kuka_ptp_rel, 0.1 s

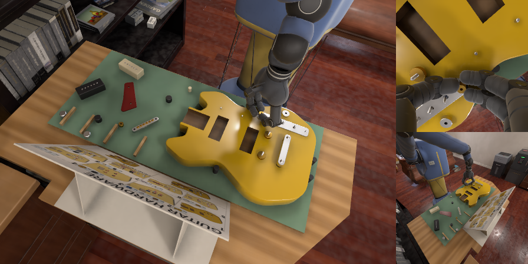R joints 124 2 -114 107 -58 26 -44, 629 172 62, 0 1 -100, -53 -85 -1, 3, tips 0 -15 159, 15 6 158, -15 14 160. Torso joints 549. Base. Camera 1154 244 716, -47 -24 -85, -56 82 8

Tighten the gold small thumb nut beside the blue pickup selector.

PTP_REL {A1 -0.56, A2 0.33, A3 0.82, A4 0.13, A5 -1.02, A6 -0.40, A7 10.53}
GRIP(0.0)
